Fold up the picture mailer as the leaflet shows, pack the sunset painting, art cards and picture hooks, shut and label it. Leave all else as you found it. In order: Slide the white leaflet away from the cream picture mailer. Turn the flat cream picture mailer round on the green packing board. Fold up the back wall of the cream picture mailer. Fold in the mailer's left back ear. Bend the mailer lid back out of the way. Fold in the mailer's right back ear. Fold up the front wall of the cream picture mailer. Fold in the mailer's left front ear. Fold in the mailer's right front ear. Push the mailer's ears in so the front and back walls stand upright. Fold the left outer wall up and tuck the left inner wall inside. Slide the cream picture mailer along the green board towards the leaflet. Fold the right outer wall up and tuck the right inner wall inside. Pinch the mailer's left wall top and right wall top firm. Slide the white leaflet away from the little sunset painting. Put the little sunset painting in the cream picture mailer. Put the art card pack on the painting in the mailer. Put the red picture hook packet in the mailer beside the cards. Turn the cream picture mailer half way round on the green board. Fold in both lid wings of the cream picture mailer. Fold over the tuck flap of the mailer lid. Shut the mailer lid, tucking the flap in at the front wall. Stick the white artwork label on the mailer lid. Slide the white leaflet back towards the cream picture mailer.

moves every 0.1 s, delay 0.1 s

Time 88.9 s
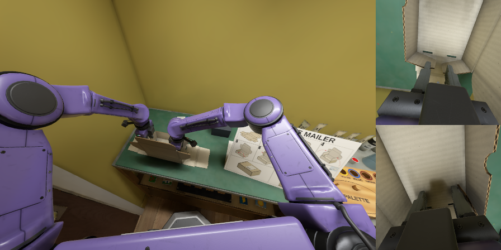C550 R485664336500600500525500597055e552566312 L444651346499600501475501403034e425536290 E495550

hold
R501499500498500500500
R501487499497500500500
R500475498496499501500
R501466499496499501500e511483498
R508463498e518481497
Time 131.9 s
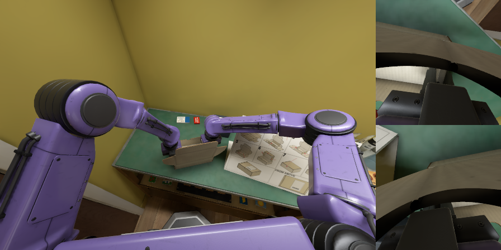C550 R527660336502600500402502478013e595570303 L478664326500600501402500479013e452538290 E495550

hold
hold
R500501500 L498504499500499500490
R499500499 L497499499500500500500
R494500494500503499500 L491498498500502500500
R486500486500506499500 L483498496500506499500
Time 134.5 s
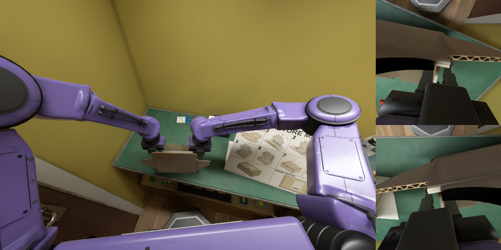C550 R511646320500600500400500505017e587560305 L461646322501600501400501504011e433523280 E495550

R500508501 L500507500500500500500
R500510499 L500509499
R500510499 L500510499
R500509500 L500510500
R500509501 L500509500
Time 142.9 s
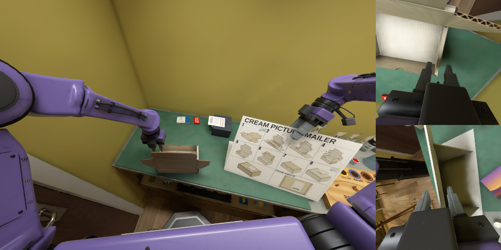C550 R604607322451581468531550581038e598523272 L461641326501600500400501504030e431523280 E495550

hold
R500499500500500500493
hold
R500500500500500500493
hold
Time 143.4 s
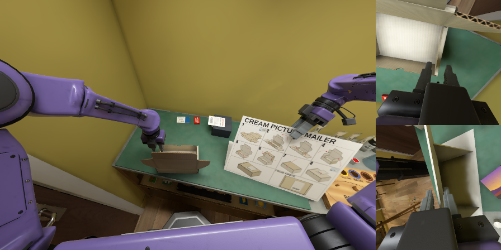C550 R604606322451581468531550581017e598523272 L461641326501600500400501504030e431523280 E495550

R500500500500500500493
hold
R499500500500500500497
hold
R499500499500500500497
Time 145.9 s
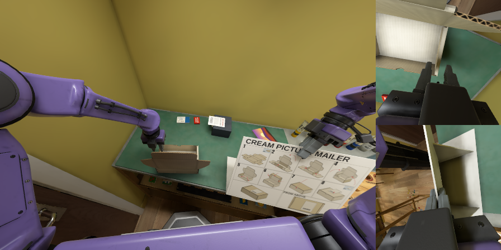C550 R597604299456582462520550585007e580510266 L461641326501600500400501504030e431523280 E495550

R500506497e491502510
R500506499
R500504500499499500533
hold
hold
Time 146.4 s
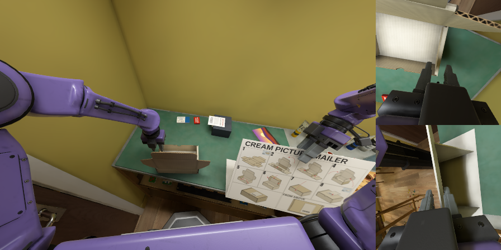C550 R597606297456581462519550584039e576511268 L461641326501600500400501504030e430523279 E495550

hold
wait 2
R504490504e494500503
R510481509501500499500e489500508
R518472517502498497500e483502514
R523471524504496495508e486503514
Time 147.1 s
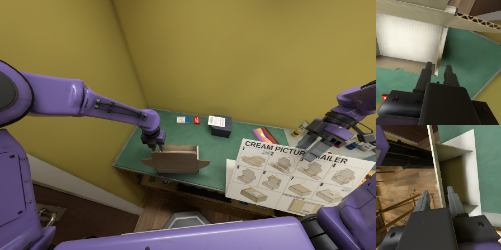C550 R599603299457582461519550585040e575511270 L461641326501600500400501504030e430523280 E495550

R525479531509490491500e488504511
R526490536513486487512e489503508
R525501538516482484500e487502506
R525505539517480482513e486501506
R525506541518479482500e486500505
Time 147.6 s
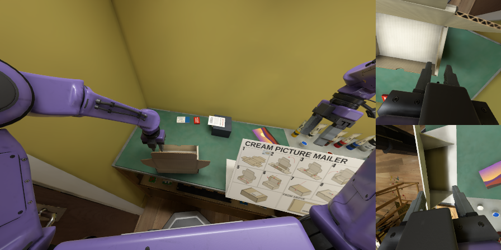C550 R610596313477592469510533594072e569512275 L461641326500600500400500504030e430523280 E495550

R525507542518480482513e487501505
R524513541517482484500
R523522540514485486508
R521535538510489489500
R520545537507492492500
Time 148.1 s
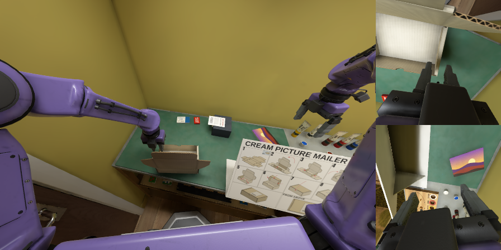C550 R621602331506599490488511599094e566514278 L461641326501600500400501504030e431523280 E495550

R519553535505495495500
R519556535505496496500e518534533
R519557534505497497500e518538533
R518556534505496496500
R518556534504496496500
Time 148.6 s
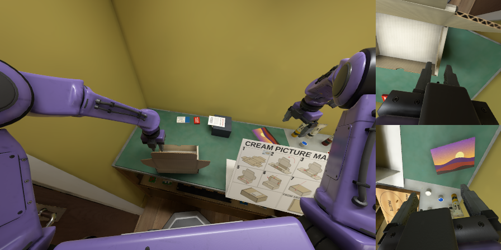C550 R629624346513599497482505598094e573526291 L461641326501600500400501504030e430523279 E495550

R517555534504496496500
R517553532504497497500
R515547528504498497500
R511534520503498498500
R507520512
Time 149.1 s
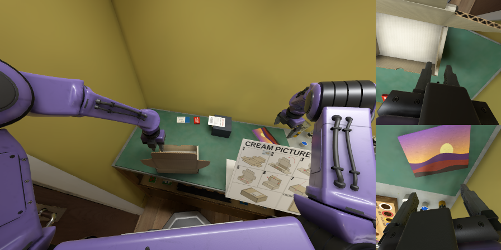C550 R636647360518598503477502597094e580546302 L461641326501600500400501504030e430523279 E495550

hold
hold
hold
hold
hold
R499513500
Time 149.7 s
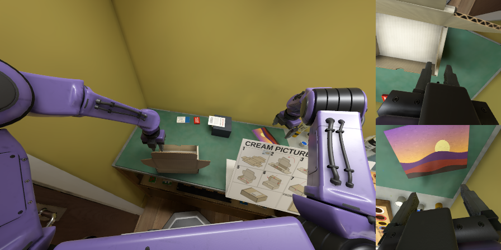C550 R637650362518598504476501597094e583552304 L461641326501600500400501504030e431523280 E495550

R499525499
R498535498
R499534499
R499526500
R499515500
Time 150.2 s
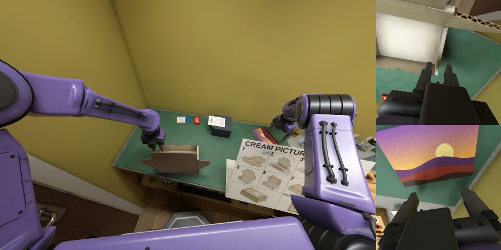C550 R637660362518598504476501597094e583558305 L461641326501600500400501504030e430523279 E495550

R497506499e494503502
R493502498500499500500e494499502
R488500499500495500500e491493501
R483500501500489501500
R478500502500483502500
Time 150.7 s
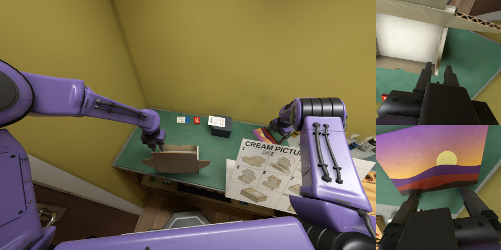C550 R635664361518598504474501597094e582560306 L461641326501600500400501504030e431523280 E495550

R474500501499480502500
R471500500499478502500
R471499499498477502500
R471500497498477503500
R471500495498477503500
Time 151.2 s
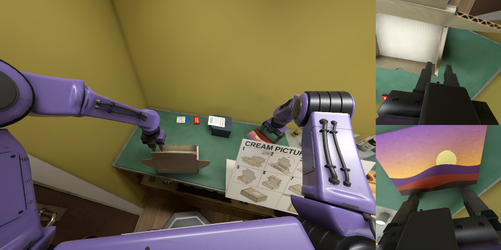C550 R624664362514599508448501585094e580554306 L461641326501600500400501504030e430523280 E495550

R472500492498477502500
R472500490498477502500e505485492
R473500488498477502500e511485490
R474500487498477502500e516486488
R475500485498477502500e518487487
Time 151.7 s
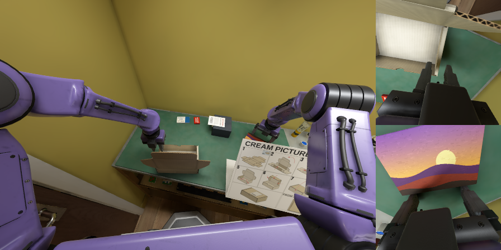C550 R612664359508599509422501562094e582548303 L461641326501600500400501504030e431523279 E495550

R476500483498477502500e518489487
R477499483498478502500e517490487
R479499482497479501500e516492488
R485500485498483501500e513495490
R490499490498488500500e510497492
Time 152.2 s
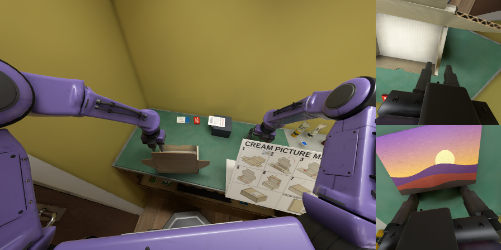C550 R601664352503600507405500532094e589543297 L461641326501600500400501504030e430523280 E495550

R496491498499495501500e509496492
R501483503498502501500e510495491
R508480500498513501500e510492489
R513483493498524501497
R516490484499534501500
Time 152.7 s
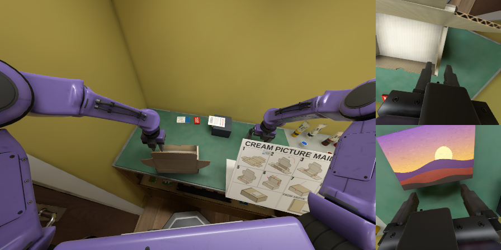C550 R600659350501600505404500527094e593540293 L461641326501600500400501504030e430523279 E495550

R518495480499539501495
R519498478499542501500
R520498478499542501496
R520499477499542501500
R520499477499542501496
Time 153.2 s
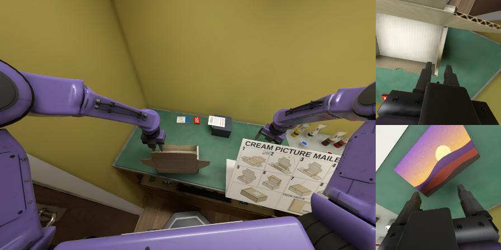C550 R608657342501600503433499575082e593536290 L461641326501600500400501504030e431523280 E495550

R519499477499543501500
R519499477498543501496
R519499478498542501500e495495500
R518499479499539501496
R514499484499530501500
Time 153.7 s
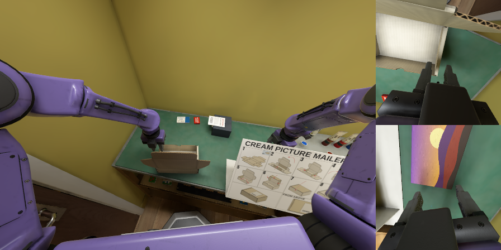C550 R616656332501600500492500600074e592533289 L461641326501600500400501504030e430523280 E495550

R509499489499520500500
R504499494499510500500
hold
hold
R500500500
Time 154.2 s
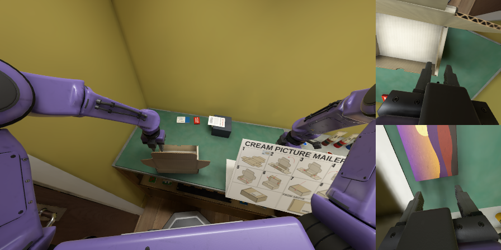C550 R620656327500600499522501598070e591533289 L461641326501600500400501504030e431523280 E495550

hold
R500501500
R498508500501500500500
R496515500501501500500
R495520500
R495520501
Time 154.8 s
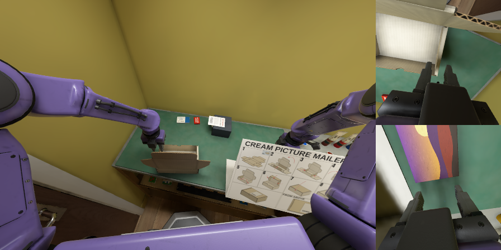C550 R619658327500600500522500597070e592534289 L461641326501600500400501504030e431523280 E495550

R497515501
R498509500
R496503501
R493500501
R488500503
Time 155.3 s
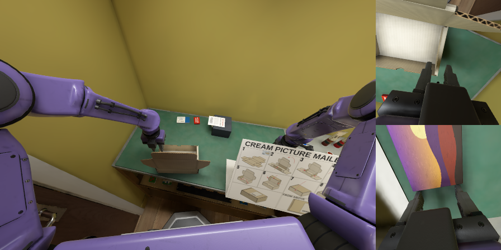C550 R618664328500600500523500597070e593538292 L461641326501600500400501504030e430523280 E495550

R482500504
R472500506
R463499508
R458499509
R456500509
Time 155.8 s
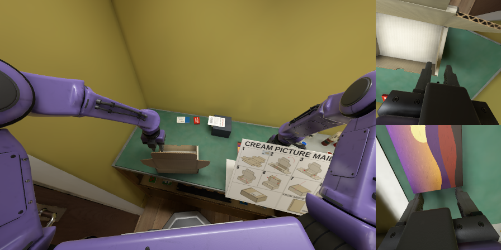C550 R609664330500600500523500597070e587536294 L461641326500600500400500504030e430523280 E495550

R457500509
R457500509
R456500509500499500500e469498507
R456501509e469499507
R456500509e469499506
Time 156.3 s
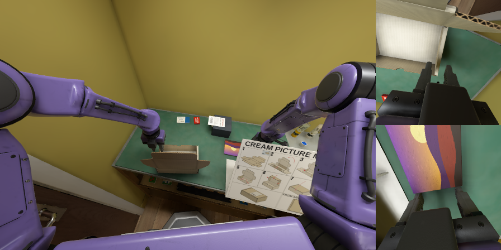C550 R590664334501600500523500597070e575535298 L461641326500600500400500504030e430523280 E495550

R456499510e471500505
R457500509e471501504
R457500509e470502503
R457500509500499501500e470502502
R456499510
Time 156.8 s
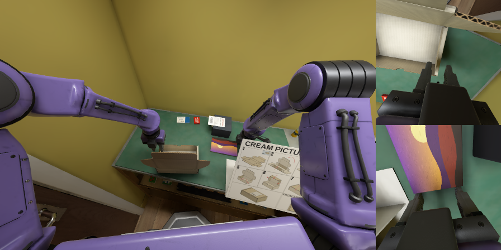C550 R571664338501600500522500597070e561535300 L461641326500600500400500504030e430523280 E495550

R456500510
R456500510
R457500509
R457500509
R458500509
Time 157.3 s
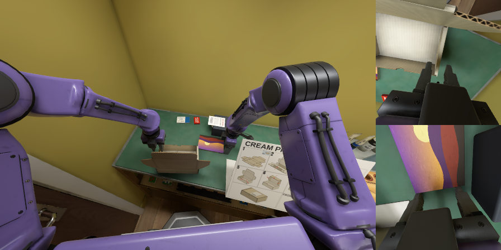C550 R552664342500600500521500598070e548537300 L461641326500600500400501504030e431523280 E495550

R462500508 L501500502
R472500506 L508501509500502500500
R484498504 L518502519499503500500
R497491501500499500500 L530503532498505500500
R506483499500496501500 L538504541497506500500
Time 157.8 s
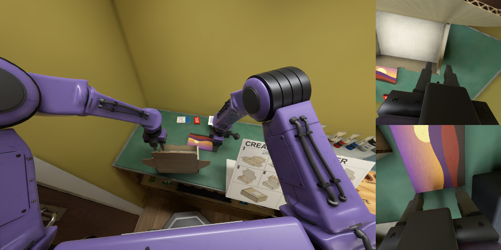C550 R538664345500600500522500598070e540539300 L463642329501600500400501506030e432525282 E495550

R509480499500487501500 L543505546497507500500
R508482499500476501494 L544505547498508500500
R504488501499466501500e516492498 L544505547498508500500
R503493501499461501493e518496501 L542508545498507500500
R502497502499459502500e519499503 L533519535499505500500
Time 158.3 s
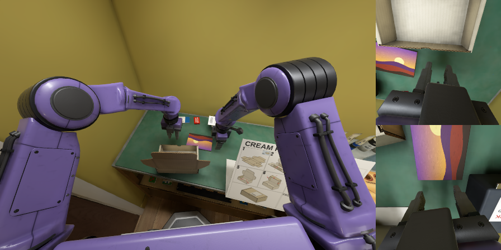C550 R540657345499600500498500600064e544533297 L480643348500600495401500516030e442542293 E495550

R502498501499458502494 L523530524500504500500
R502498501498457502500 L512531512
R501498501499457501493 L504524505
R501497501499458501500 L500513501
R501498501499458502494
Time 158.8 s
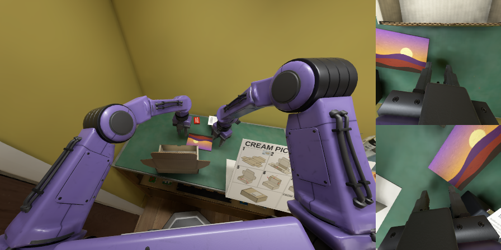C550 R541656346498600497438501579044e553533299 L490653358499600493402501521030e451560298 E495550

R502498501499459502500 L500501500500500500500
R502499502499460502492
R501499501499469501500
R501499501499479500500
R500499500500490500500
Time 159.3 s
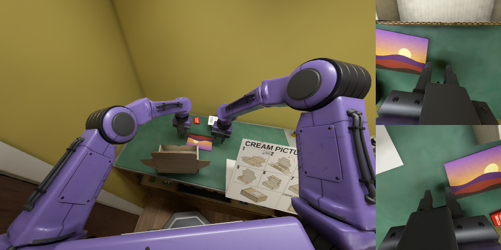C550 R542655346498600494405500530030e562535300 L490655358499600493402500521030e451561298 E495550

R500499500
hold
hold
hold
R501513502 L501513502
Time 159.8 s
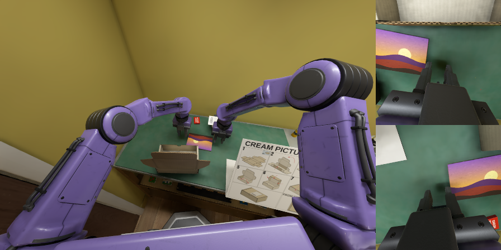C550 R542655346499600494402500521030e563535300 L490655358499600493402500521030e451561298 E495550

R501524504 L502525503
R501529504 L502530502e502528503
R501523503 L502524502
R498513501 L503513500
R495504500 L505505498
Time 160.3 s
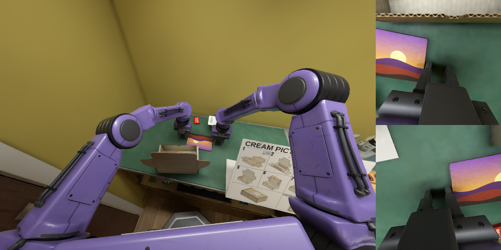C550 R542664347499600493402500521030e562541303 L491664359499600493402500521030e452569299 E495550

R493500500 L506500497
R494499501 L505499499
hold
R497499501 L503499500
R497494501e498495498 L503494499
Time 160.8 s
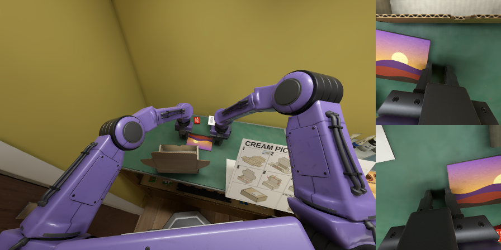C550 R541664348499600493402501521030e561543304 L492664359498600493402500521029e453571299 E495550

R497487501e499491496 L503487499
R497480500e500487493 L503480499
R497478500e503486492 L503478498
R497483500e503489494 L503483498
Re502494497
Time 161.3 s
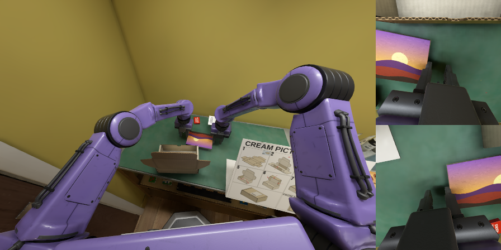C550 R541658348500600494402501521030e560539302 L492658359498600494402499521029e453567299 E495550

hold
hold
hold
hold
R495490501500499501500 L501491498500499499500
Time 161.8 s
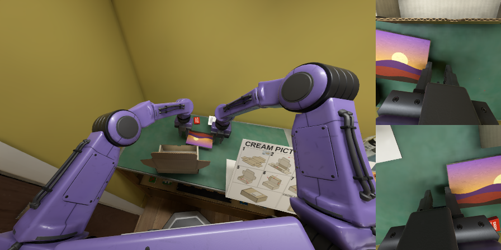C550 R541657348500600493402501521030e561538302 L492657359498600494402499521029e452565299 E495550

R493481502500498501500 L498482498
R488468503 L493469498500498499500
R484461501500497501500 L488462495500497499500
R476463495500496501500 L480463488500496499500
R469472486500495501500 L474472477499495499500
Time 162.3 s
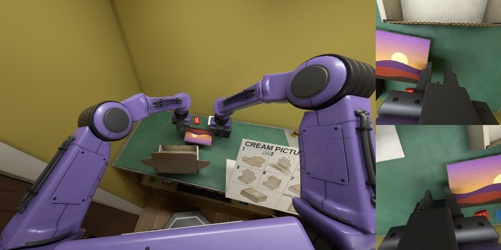C550 R537647348500600493402501519030e561533299 L488647358498600494402499519029e449558298 E495550

R462484477500494501500 L466483467499494499500
R457492471500494501500 L461492459499493499500
R455496466500493501500e474488487 L459497454499493499500
R456498463500494501500 L460499451499494499500
R461501459500494501500 L465500449499494499500
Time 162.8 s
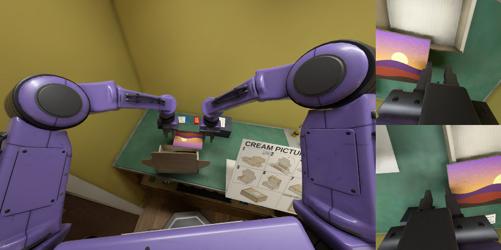C550 R522641338500600493400501510030e554526293 L472642343499600494401499510029e436539291 E495550

R467503458500495501500 L471502449499495499500
R476506462 L480505455499496499500
R483507469500498501500 L488507464
R490506480 L495506478
R494505490 L499506488
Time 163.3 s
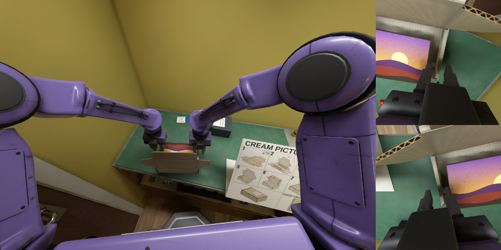C550 R511643322501600493400501504030e546523288 L461643325500600494400500505029e427527283 E495550

R497509496 L502509496
R498517499 L503517498
R498529499 L503529499
R497538499 L502539498
R497541499501499501500 L502542498
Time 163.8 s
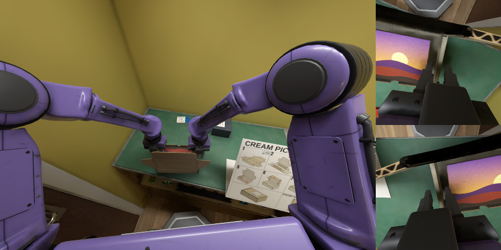C550 R511651321501600493400501504030e543525290 L461651323500600494400500504029e428529285 E495550

R497538499 L502538498
R498527499 L503527498
R498516498 L502516498
R501506499 L500506498
R503499499 L497499499
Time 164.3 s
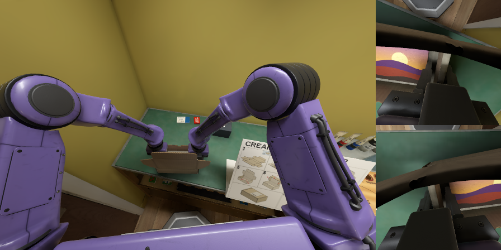C550 R511664320501600493400501503030e538534296 L461664322500600493400500504029e431538291 E495550

R503490499 L497490499
R502481500 L497481500
R501483500 L499483500
R501490499 L500490499
hold
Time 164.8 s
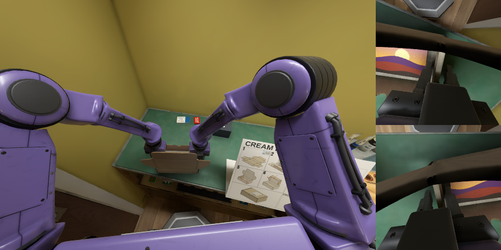C550 R512659320500600494400500503030e540531294 L460659322500600494400501504030e429535289 E495550

hold
L500500501
R500498500e498498498 L500498500
R500487500e501491493 L500487500
R500473501500501500500 L499474501500499500500e496484488
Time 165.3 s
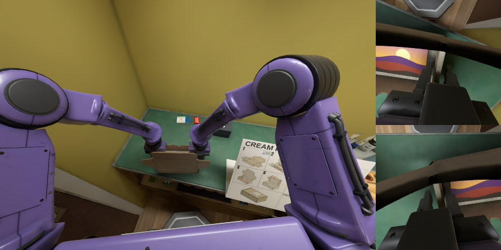C550 R512658320500600493400500504030e541530294 L460658322500600493400501504030e429535289 E495550

R504459507501506500500 L498462507500493500500
R509452515502512500500 L496459513501486500504
R518452527503521499500 L495465524502475501500
R525457537504528499500 L492474533502465501511
R529464545504534499500 L491481539502459501500
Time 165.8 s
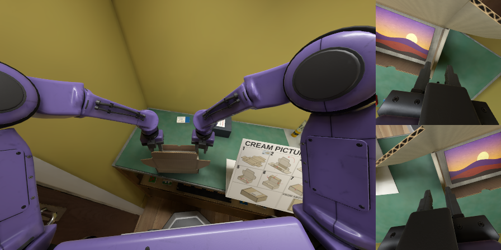C550 R515640326499600496402500520030e546521287 L458643328501600495401500485042e427527283 E495550

R530471549503537499500 L490484542503457501510
R529479553502540499500 L491485540503457502500
R528485555501542499500e494512513 L490486537502457502508
R527490556501542499500e492518519 L490489530502457501500
R525492554500540500500e493521521 L490494524501457500507
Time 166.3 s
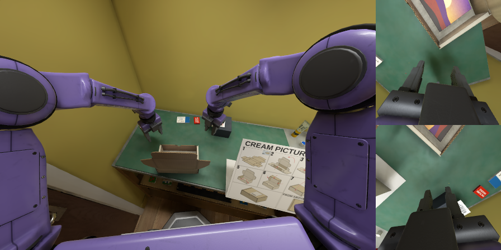C550 R528629348500600500430500571030e549520286 L454636344501600499431500428060e433527284 E495550

R520495542500532500500e497519518 L490498519500457500500
R514496529501522500500 L490499516500457500506
R507498514 L490499515500457500500
R502498505501504500500 L491498513500460501508
L493499510500469500500
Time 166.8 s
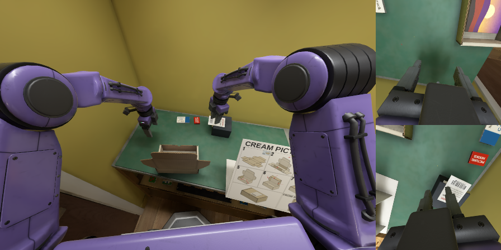C550 R535627362500600500461500592030e547527292 L450635352501600500489500401081e438530285 E495550

L496500507500480500500
R500501500 L497500504500490500500
hold
hold
hold
